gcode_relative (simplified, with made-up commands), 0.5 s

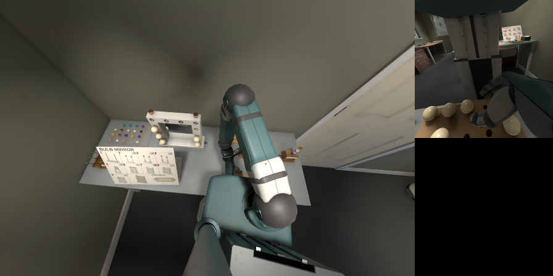R 209 40 111, -17 -71 -69, -96 28 -5, 46, tips 16 16 124, 21 77 126, 4 77 126. Base. Head 12 62. Camera 3 187 949, 46 10 -88, 22 -98 0

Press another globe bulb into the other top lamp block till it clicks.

G91 G1 X-28.3 Y-48.4 Z-6.8 A1.0 B9.3 C-13.2 S46.1
